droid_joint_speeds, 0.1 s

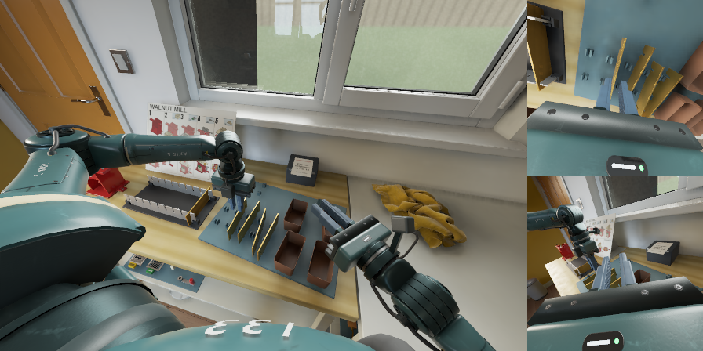R joints 29 29 -58 123 -163 22 -155, 409 80 1006, 49 87 -1, 87 -49 -1, 16. L joints 75 70 -86 114 -99 83 58, 401 319 885, 1 0 -100, 23 -97 0, 14. Torso joints 386. Base. Head 31 39. Camera 103 44 1326, 67 40 -63, 51 -86 0

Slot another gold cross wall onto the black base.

[0.00, 0.00, 0.00, 0.00, 0.00, 0.00, 0.00, 0.85, -0.14, -0.02, -0.06, -0.02, -0.13, -0.16, 0.03, 0.87, 0.000, 0.000, 0.000, 0.00, 0.00, 0.00]
